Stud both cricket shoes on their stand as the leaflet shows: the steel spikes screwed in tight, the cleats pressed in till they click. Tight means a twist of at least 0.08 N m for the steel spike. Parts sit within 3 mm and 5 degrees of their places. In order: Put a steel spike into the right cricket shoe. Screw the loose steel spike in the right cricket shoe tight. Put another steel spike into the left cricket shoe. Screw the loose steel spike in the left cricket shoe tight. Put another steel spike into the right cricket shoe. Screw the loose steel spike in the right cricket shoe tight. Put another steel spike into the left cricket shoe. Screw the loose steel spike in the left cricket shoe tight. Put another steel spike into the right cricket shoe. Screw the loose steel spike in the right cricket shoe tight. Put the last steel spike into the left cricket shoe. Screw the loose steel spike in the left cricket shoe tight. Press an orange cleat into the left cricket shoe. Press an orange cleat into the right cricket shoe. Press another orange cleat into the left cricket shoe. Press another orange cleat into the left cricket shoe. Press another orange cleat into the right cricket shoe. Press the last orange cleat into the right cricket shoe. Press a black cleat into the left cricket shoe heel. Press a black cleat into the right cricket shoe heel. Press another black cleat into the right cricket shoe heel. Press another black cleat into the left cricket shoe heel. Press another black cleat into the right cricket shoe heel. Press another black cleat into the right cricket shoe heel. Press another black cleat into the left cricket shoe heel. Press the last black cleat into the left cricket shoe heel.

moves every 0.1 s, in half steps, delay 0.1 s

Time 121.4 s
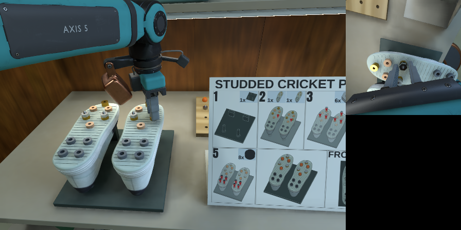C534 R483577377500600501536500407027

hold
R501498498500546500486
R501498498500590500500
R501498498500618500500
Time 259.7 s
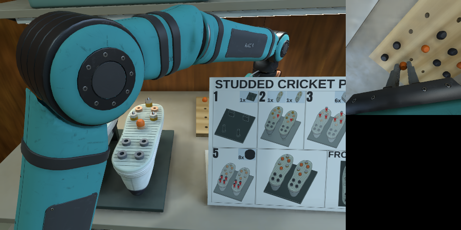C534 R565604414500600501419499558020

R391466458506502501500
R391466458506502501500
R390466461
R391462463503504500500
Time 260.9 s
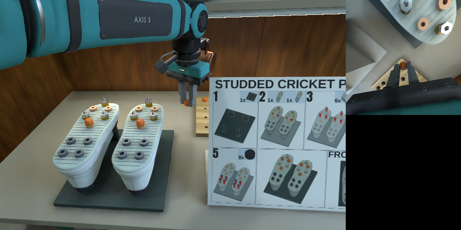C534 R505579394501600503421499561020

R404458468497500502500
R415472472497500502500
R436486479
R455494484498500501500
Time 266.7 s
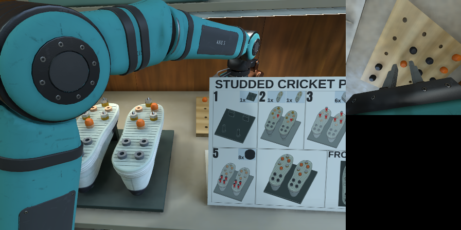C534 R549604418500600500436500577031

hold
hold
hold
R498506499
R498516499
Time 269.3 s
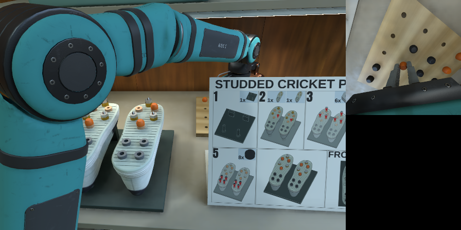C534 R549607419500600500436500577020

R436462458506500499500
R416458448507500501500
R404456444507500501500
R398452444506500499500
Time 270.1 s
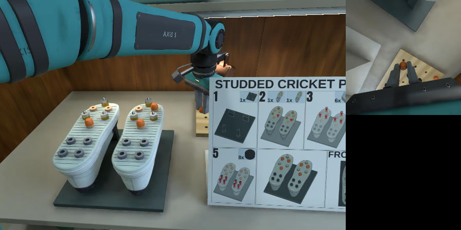C534 R517590402501600506436496577020

R398428473
R398428473496500502500
R398430470496500502500
R399440468494500501500
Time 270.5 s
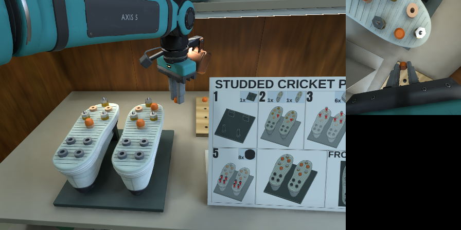C534 R497577397501600504436497577020

R405452468
R410474467496500502500
R419494469
R435508475496500502500
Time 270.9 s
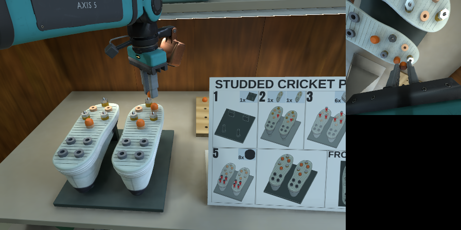C534 R479570391501600501436499577020

R454510483
R476508491
hold
hold
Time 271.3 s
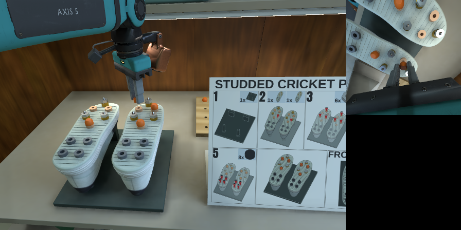C534 R472572388500600500436500577020

hold
R500504497
R500512497
R500516497
R500514497
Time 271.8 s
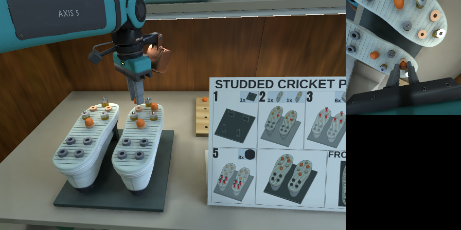C534 R472573388500600500436500577020

R498512499
R498510499
R498508499
R500508497
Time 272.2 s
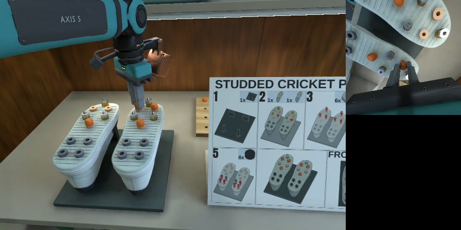C534 R472576388500600500436500577020

hold
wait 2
R498506499
R498512499
R500518497
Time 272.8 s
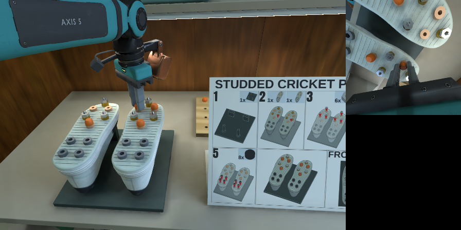C534 R472577388500600500436500577020

R500522497
hold
hold
R500514497
R500506497499500502504
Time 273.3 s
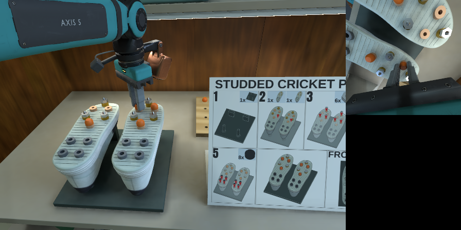C534 R472577388500600501436500577020

R500500497
R500494497
hold
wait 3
R500492497500500500510
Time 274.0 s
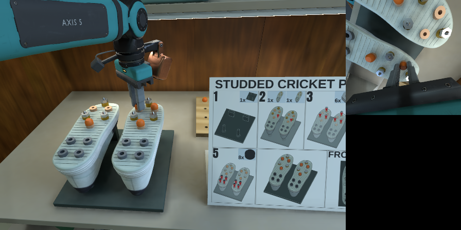C534 R472577388500600500436500577020

R500492497500500500506
R500490497
R498492499
R498486499
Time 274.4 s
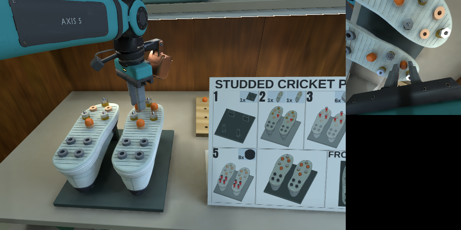C534 R472577388500600500436500577026

R500476500500500500505
R511470506501498498500
R524468518503494500500
R547478534507486501500
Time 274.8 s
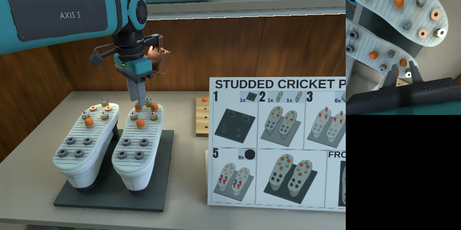C534 R472573389500600500436500577031

R566490549510480501500
R581514557515474498500
R589536561520472497500
R590554561523470495500
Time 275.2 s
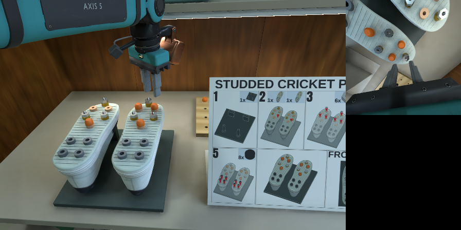C534 R484571397499600506427495568031

R590566560523470493500
R586572560523470490500
R585570561522472490500
R584564566517472490500
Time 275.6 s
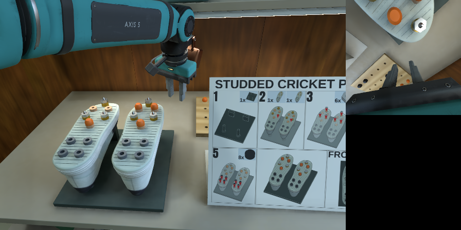C534 R501583410500598520415489551031

R583558574514472488500
R582552583510472489500
R582544587506474489500
R581538590505474490500
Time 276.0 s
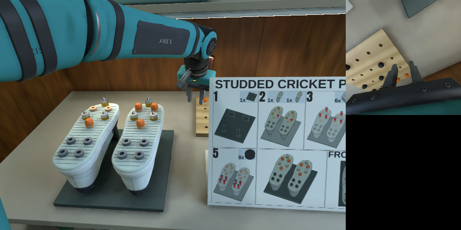C534 R517595424501596529406491534031

R578532589503474491500
R571524583502476491500
R563518574500480492500
R546510557501486494500
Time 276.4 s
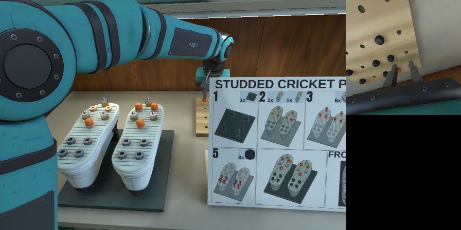C534 R533602441502595531402496517031

R532504538501490494500
R516498518
hold
hold
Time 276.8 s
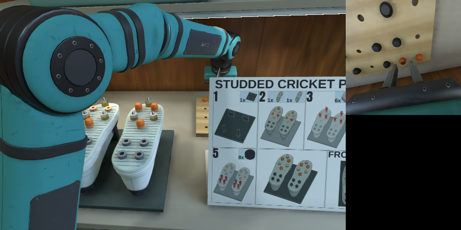C534 R540604449503595531400500509031

R498496498500500500500
hold
hold
R498506500
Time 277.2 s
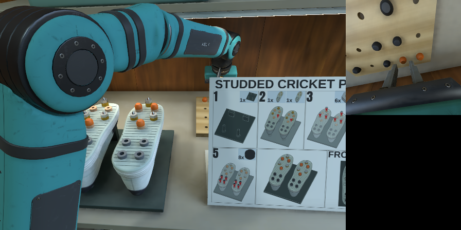C534 R540604450503595531400500509031

R498516504
R499522506
R499520506
R500514504
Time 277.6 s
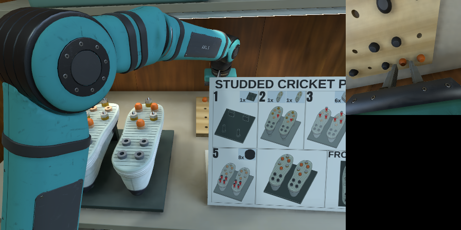C534 R540608451503595530400500509031

R500508502
R498504500
hold
R498498498
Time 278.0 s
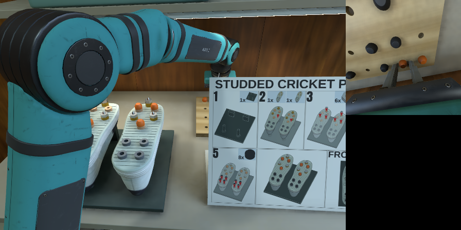C534 R540610452503595531400500509031

R500496498500500500478
hold
hold
hold
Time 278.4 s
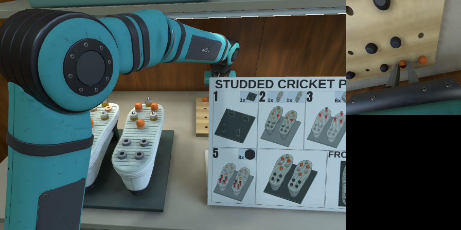C534 R540610452503595530400500509020

R498494498
R498484498
R498472498
R500474498
R500486498
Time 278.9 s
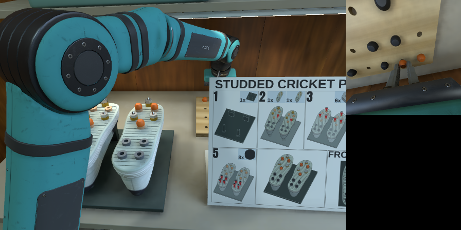C534 R540607452503595530400500509020

hold
hold
hold
R489492491
R478488482502500500500
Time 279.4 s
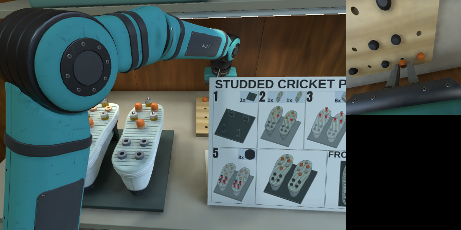C534 R540606452503595530400500509020

R459480468504500500500
R443474453
R424468441504500500500
R411466434504500500500
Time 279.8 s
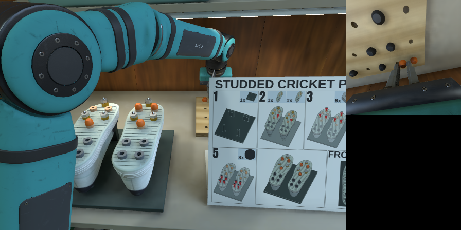C534 R534604447503595532400500509020

R405464433504500500500
R403464433504500500500
R403462435
R404460437502498500500
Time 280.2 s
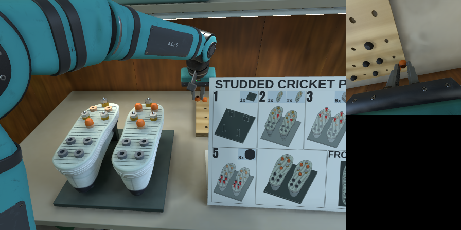C534 R516598434504594535400500510020

R402458441500498500500
R400454443498500500500
R401450447496500500500
R401448447494500501500
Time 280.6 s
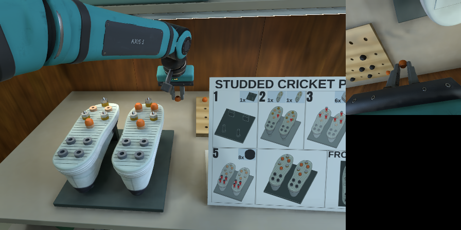C534 R498590423504593535400501509020

R402450445
R402452443496500500500
R402458437
R403464433
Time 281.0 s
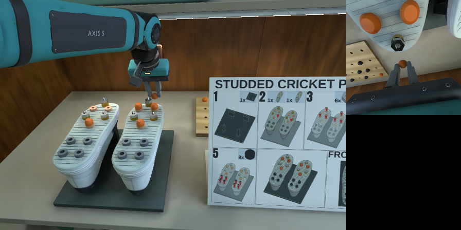C534 R479581413505594533400502509020

R405468429498500502500
R409468428
R417470433
R430474442498498504500
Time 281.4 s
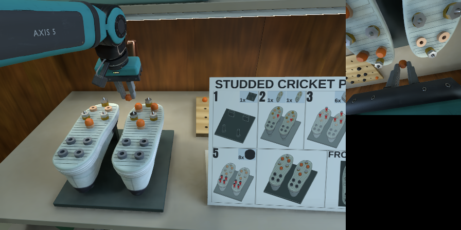C534 R461575400505595532400502509020

R448482457
R465488469
R480494484
R493496493
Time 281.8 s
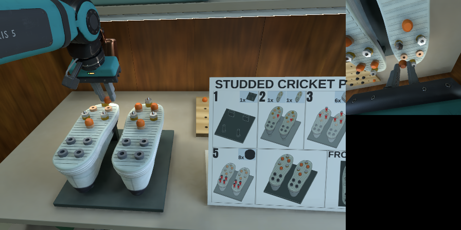C534 R450571391503595531400500509020

hold
hold
hold
R500504502
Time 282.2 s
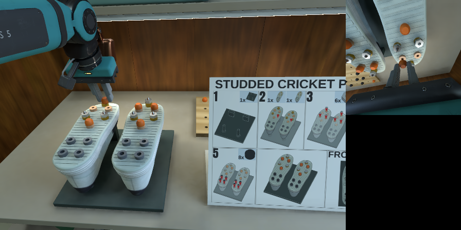C534 R449571390503595531400500509020

R501508506
R501512506
R502512504
R502510500
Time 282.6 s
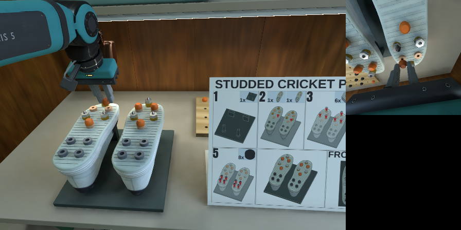C534 R449573392503595531400500509020

R500508500
R500506498
R500506498
R500508498
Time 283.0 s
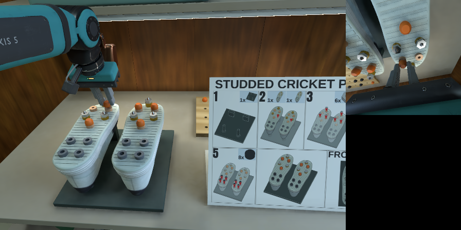C534 R449575392503595531400500509020

R500508498
R500506498
hold
hold
R500506498
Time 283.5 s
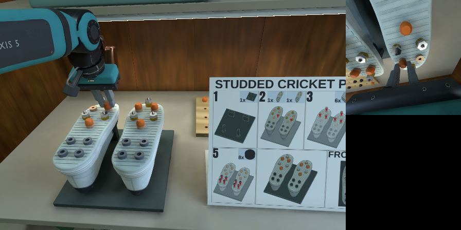C534 R449576392503595531400500509020

R500512498
R500518498
R500522498498502500500
hold
hold
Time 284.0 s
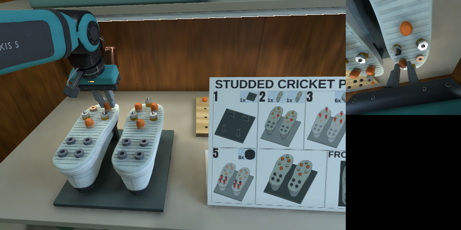C534 R449577392503595532400500509020

R500512498
R500504498498500500504
R500498498
R500494498
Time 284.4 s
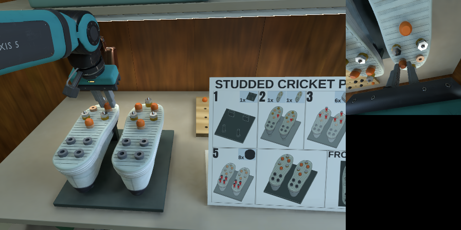C534 R449577392503595531400500510020

R500492498
hold
hold
R500492498500498500510
R500490498500498500506
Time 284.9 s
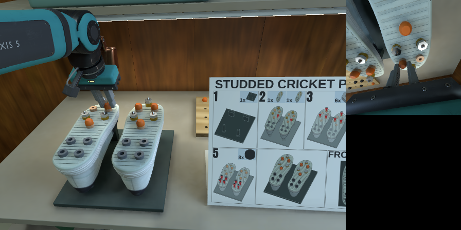C534 R449577392503595531400500510020

R500490496500500500500
R500492496
R499486494
R501478494500500500505
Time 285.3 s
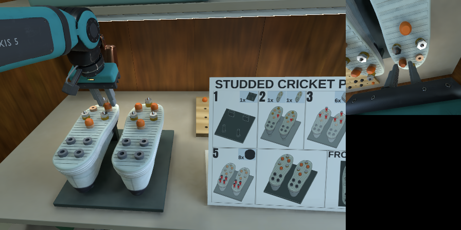C534 R449575392503595531400500509026

R508470499502500500500
R517470508504500500500
R530480521506500499500
R541494534508502499500
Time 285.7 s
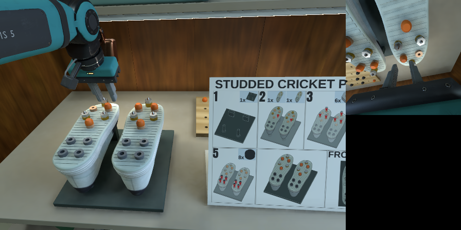C534 R451571392503595532400500509031

R553518549510502497500
R562538560512502497500
R575550569510500497500
R586548574
